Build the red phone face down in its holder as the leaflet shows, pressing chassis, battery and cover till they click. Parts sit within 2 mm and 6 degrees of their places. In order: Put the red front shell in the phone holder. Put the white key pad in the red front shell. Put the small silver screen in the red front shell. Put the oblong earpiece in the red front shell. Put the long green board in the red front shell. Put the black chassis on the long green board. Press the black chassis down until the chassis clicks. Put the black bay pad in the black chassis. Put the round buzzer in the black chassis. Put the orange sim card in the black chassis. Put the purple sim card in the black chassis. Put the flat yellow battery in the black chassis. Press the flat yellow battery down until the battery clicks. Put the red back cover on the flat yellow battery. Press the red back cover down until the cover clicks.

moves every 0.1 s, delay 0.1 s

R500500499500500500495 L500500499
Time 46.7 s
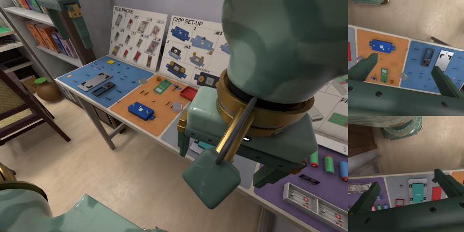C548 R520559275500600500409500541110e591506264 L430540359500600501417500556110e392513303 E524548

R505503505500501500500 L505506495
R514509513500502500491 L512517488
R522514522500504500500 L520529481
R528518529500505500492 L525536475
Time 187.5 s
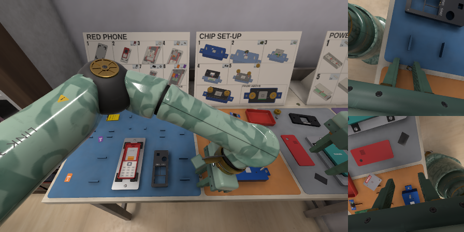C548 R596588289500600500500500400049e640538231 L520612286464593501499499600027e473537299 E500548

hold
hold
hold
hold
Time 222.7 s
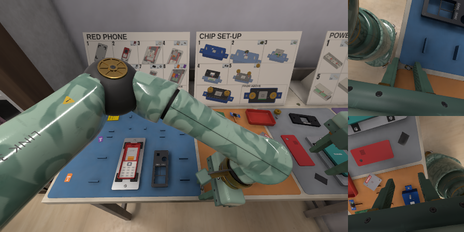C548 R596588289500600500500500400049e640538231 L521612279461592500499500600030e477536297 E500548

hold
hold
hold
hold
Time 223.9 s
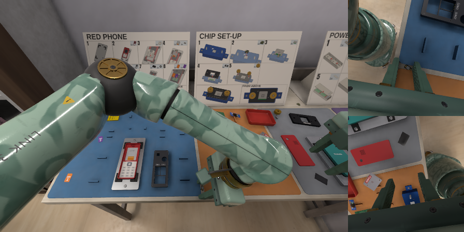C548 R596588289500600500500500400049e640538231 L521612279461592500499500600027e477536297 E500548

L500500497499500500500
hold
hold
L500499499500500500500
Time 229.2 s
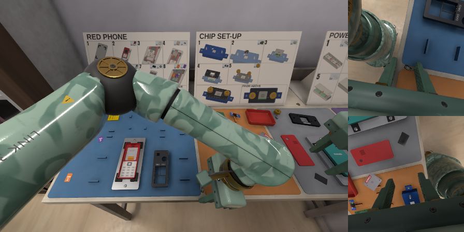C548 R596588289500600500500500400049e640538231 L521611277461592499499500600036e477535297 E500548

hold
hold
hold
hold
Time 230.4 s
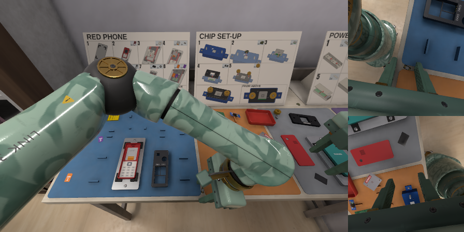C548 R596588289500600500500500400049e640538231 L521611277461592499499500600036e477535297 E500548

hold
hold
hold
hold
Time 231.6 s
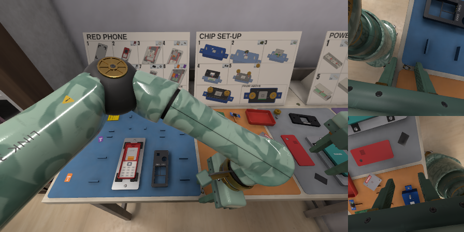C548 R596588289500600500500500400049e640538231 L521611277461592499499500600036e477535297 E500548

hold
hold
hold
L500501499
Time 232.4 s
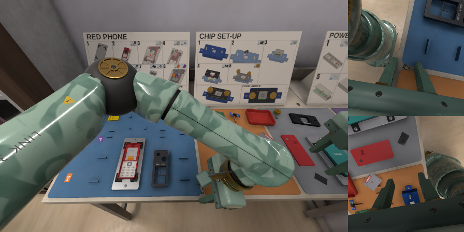C548 R596588289500600500500500400049e640538231 L521612277461592499499500600036e477536297 E500548

hold
hold
hold
hold
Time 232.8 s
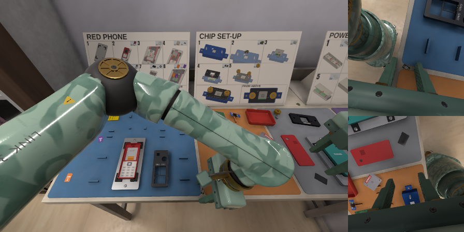C548 R596588289500600500500500400049e640538231 L521612277461592499499500600036e477536297 E500548

hold
hold
hold
hold
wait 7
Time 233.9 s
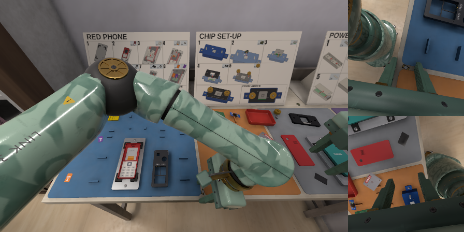C548 R596588289500600500500500400049e640538231 L521612277461592499499500600036e477536297 E500548

hold
hold
hold
hold
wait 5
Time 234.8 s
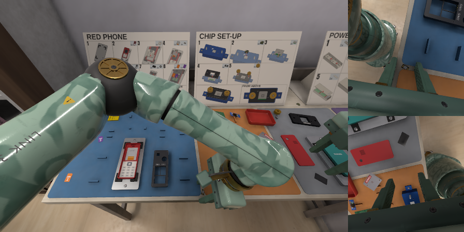C548 R596588289500600500500500400049e640538231 L521612277461592499499500600036e477536297 E500548

hold
hold
hold
hold
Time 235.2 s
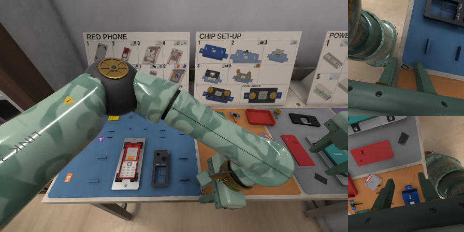C548 R596588289500600500500500400049e640538231 L521612277461592499499500600036e477536297 E500548

hold
hold
hold
hold
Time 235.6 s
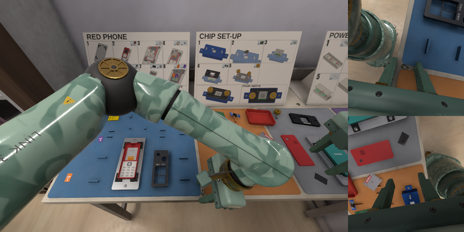C548 R596588289500600500500500400049e640538231 L521612277461592499499500600036e477536297 E500548

hold
hold
hold
hold
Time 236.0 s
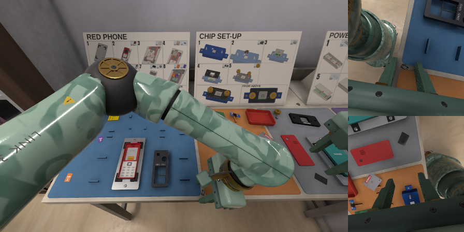C548 R596588289500600500500500400049e640538231 L521612277461592499499500600036e477536297 E500548

hold
hold
hold
hold
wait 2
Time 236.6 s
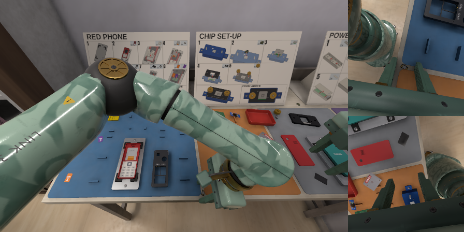C548 R596588289500600500500500400049e640538231 L521612277461592499499500600036e477536297 E500548

hold
hold
hold
hold
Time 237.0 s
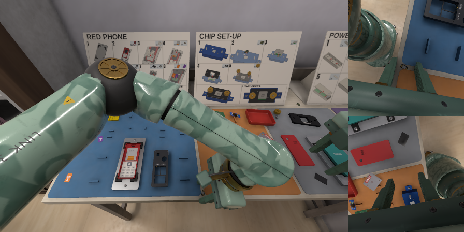C548 R596588289500600500500500400049e640538231 L521612277461592499499500600036e477536297 E500548

hold
hold
hold
hold
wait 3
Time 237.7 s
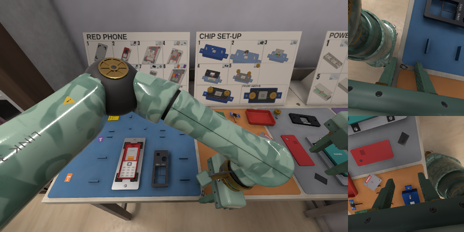C548 R596588289500600500500500400049e640538231 L521612277461592499499500600036e477536297 E500548

hold
hold
hold
hold
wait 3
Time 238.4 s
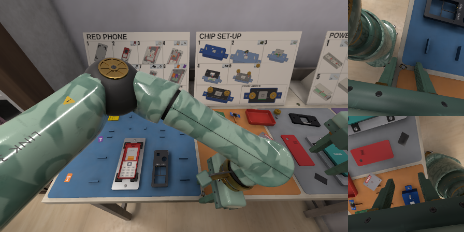C548 R596588289500600500500500400049e640538231 L521612277461592499499500600036e477536297 E500548

hold
hold
hold
hold
hold
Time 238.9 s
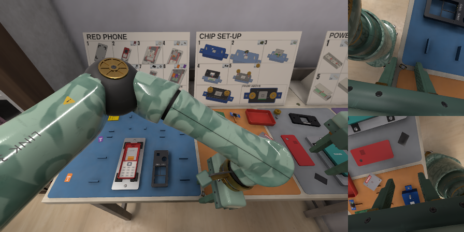C548 R596588289500600500500500400049e640538231 L521612277461592499499500600036e477536297 E500548

hold
hold
hold
hold
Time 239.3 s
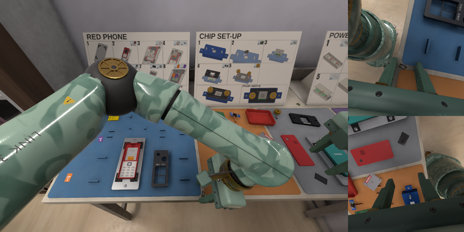C548 R596588289500600500500500400049e640538231 L521612277461592499499500600036e477536297 E500548

hold
hold
hold
hold
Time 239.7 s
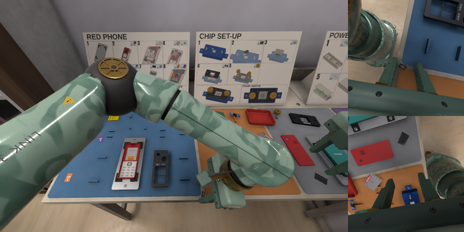C548 R596588289500600500500500400049e640538231 L521612277461592499499500600036e477536297 E500548

hold
hold
hold
hold
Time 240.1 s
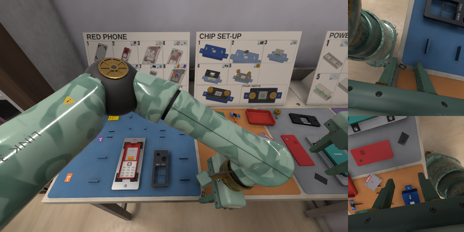C548 R596588289500600500500500400049e640538231 L521612277461592499499500600036e477536297 E500548

L499499498499500500494
L499499497499500500488
L499499497
L499499497
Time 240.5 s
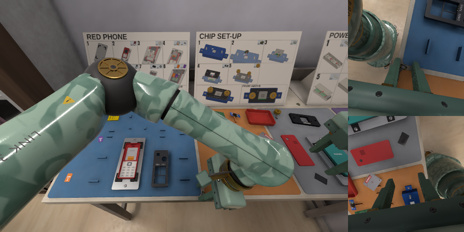C548 R596588289500600500500500400049e640538231 L521612277461592498499501600024e477536297 E500548

L499499497
hold
hold
hold
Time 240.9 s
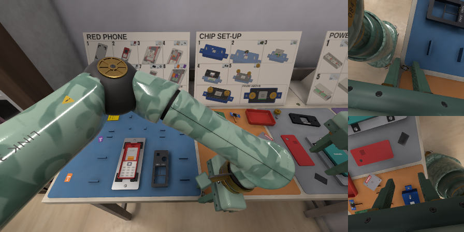C548 R596588289500600500500500400049e640538231 L520611276461592498499501600024e477535297 E500548

L500500500
hold
L500501499
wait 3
L500500500
hold
hold
L500501500501500500497
hold
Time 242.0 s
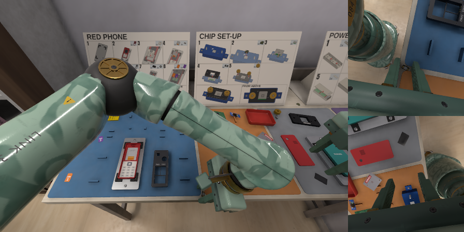C548 R596588289500600500500500400049e640538231 L520612276461592498499501600024e477536297 E500548

hold
L499500499499500500497
hold
L500501499500500500497
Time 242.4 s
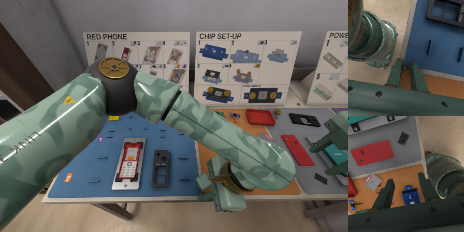C548 R596588289500600500500500400049e640538231 L520612276461592499499501600018e477536297 E500548

hold
L500501499500500500497
hold
hold
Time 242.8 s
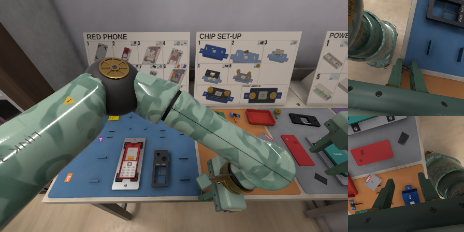C548 R596588289500600500500500400049e640538231 L520612276461592499499500600016e477536297 E500548

hold
hold
hold
hold
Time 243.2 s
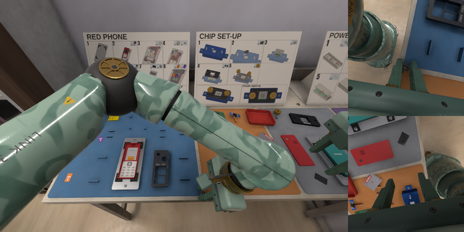C548 R596588289500600500500500400049e640538231 L520612276461592499499501600015e477536297 E500548

L499500498
hold
hold
hold
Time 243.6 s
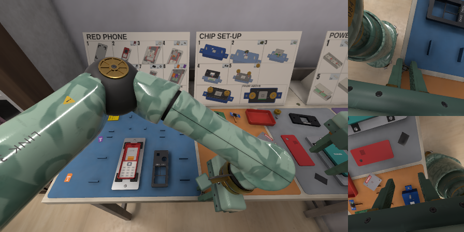C548 R596588289500600500500500400049e640538231 L520612276461592499499501600015e477535297 E500548

hold
L500501497e498506501
Le497509502
L499500498500500499500
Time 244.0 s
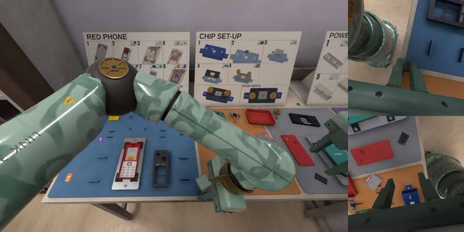C548 R596588289500600500500500400049e640538231 L520612276461592499499501600015e477536297 E500548

Le497507502
hold
hold
L500501498
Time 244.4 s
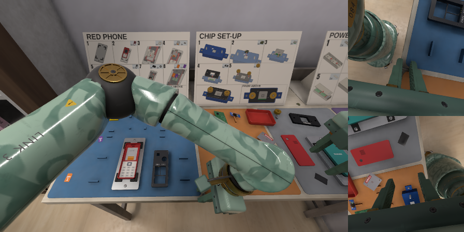C548 R596588289500600500500500400049e640538231 L520612275461592499499500600015e476538298 E500548

hold
L500500498500500500500
hold
hold
hold
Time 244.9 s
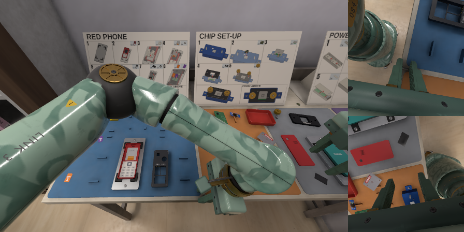C548 R596588289500600500500500400049e640538231 L520612275461592499499500600015e476538297 E500548

L499498500
L500496500
L500493501
L499492503
L496493506
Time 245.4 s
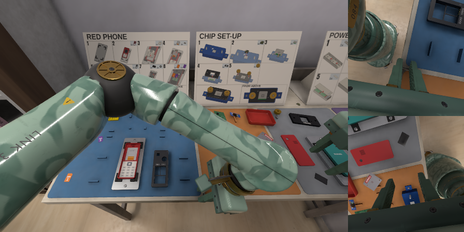C548 R596588289500600500500500400049e640538231 L520610275462592499499500600015e476537298 E500548

L494494508
L491496511
L491498511
L494499507
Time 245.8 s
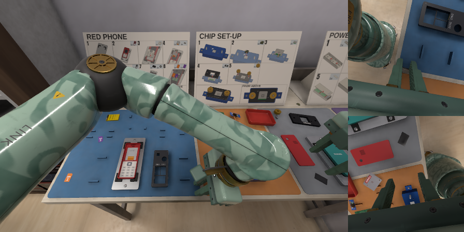C548 R596588289500600500500500400049e640538231 L517608279462592499499500600015e473535299 E500548

hold
L499500500
hold
hold
L498497505500500496500
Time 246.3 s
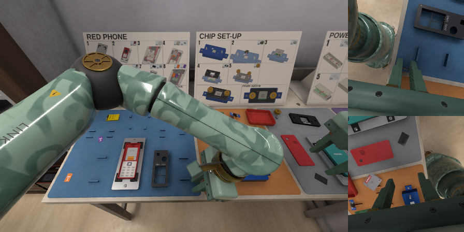C548 R596588289500600500500500400049e640538231 L516608280461592499499500600015e471535300 E500548

L497495511500500491500
L494496517500499486500
L492499520501499484500
L490501521501500483500e453521509
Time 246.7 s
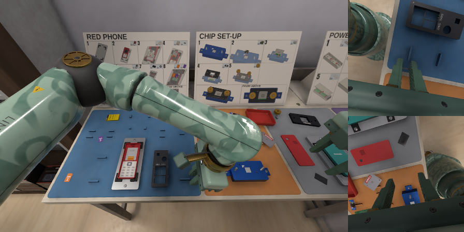C548 R596588289500600500500500400049e640538231 L514606286476597499498500600015e462536303 E500548

L491501520500500484500
L493502516500500487500
L496504512500500490500
L497507507500500494500
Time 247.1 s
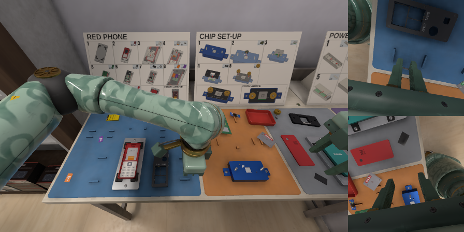C548 R596588289500600500500500400049e640538231 L511607294496600500498500600015e443545306 E500548

L498508503
L498508501
L500506500
L500504500
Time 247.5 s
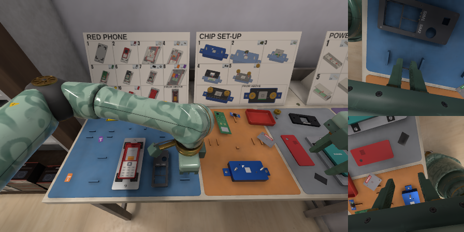C548 R596588289500600500500500400049e640538231 L510611295500600500498500600015e439549305 E500548

L500503499
hold
hold
hold
L500500500
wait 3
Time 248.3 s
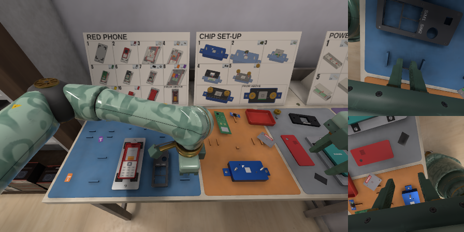C548 R596588289500600500500500400049e640538231 L510612295500600500498500600015e439551305 E500548

L500500500
hold
hold
L500500499
hold
hold
hold
L499501500
hold
hold
L500500500
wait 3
L500500500500500500507
hold
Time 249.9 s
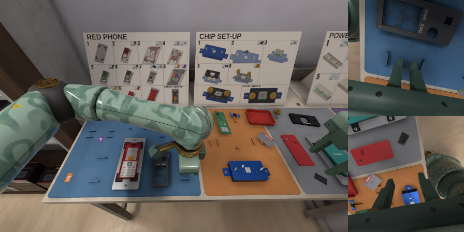C548 R596588289500600500500500400049e640538231 L511612295500600500498500600015e439551305 E500548

L499500500
hold
hold
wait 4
L500501500500500500497
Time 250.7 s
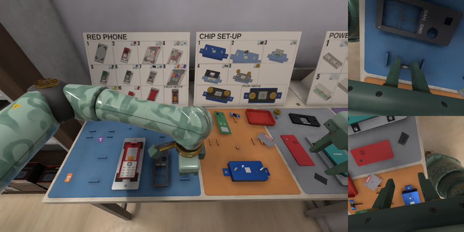C548 R596588289500600500500500400049e640538231 L510612295500600500498500600022e439551305 E500548

hold
L500501499500500500497
hold
L500501499500500500497
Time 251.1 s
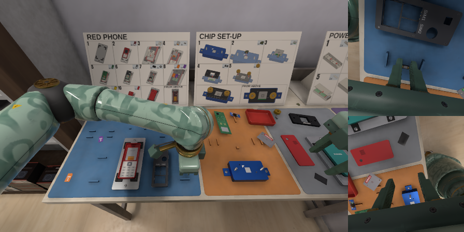C548 R596588289500600500500500400049e640538231 L510612296500600500498500600016e439551305 E500548

hold
L500500499
L500499499
L500496499
L500492499
L500489499
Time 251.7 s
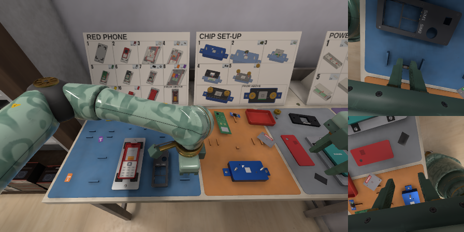C548 R596588289500600500500500400049e640538231 L510611295500600500498500600014e439550305 E500548

L500487500
L500487500
L499492499
hold
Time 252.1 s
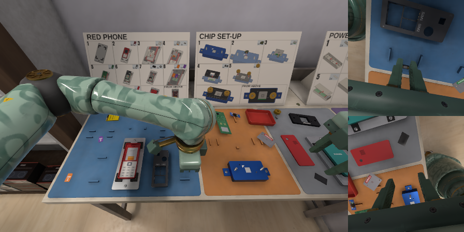C548 R596588289500600500500500400049e640538231 L510606295500600500498500600014e439546306 E500548

hold
hold
L499486501
L496474502500498500500
L489474504500490500500
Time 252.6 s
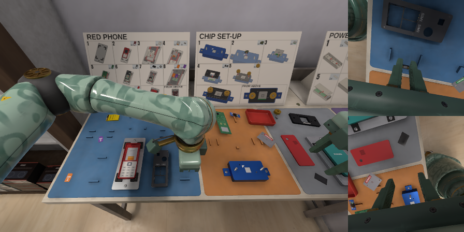C548 R596588289500600500500500400049e640538231 L510604295500600500498500600014e438544306 E500548

L481481506500480500500
L474489509500473500500
L470495510499470500500e470490495
L469499510499469500500e469494494
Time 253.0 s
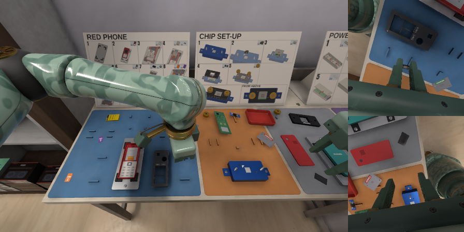C548 R596588289500600500500500400049e640538231 L503596298500600500473500596014e431535305 E500548

L468500510500468500500e469492492
L468500511500468501500e470491491
L469499510500469501500
L469500510500469501500
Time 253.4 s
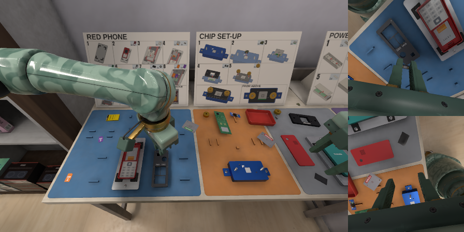C548 R596588289500600500500500400049e640538231 L490596303501600500433500574014e417532302 E500548

L468500511500469500500
L468499511500469500500
L469500510499469500500
L472502509500470501500
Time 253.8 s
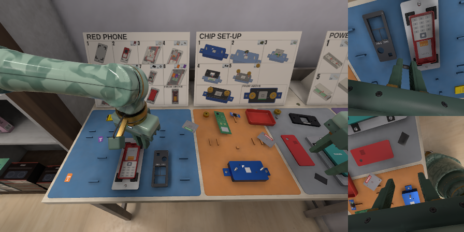C548 R596588289500600500500500400049e640538231 L476595307501600500407501536014e405528296 E500548

L477506508500473501500
L485511505500484500500
L491515503500494500500
L496511501
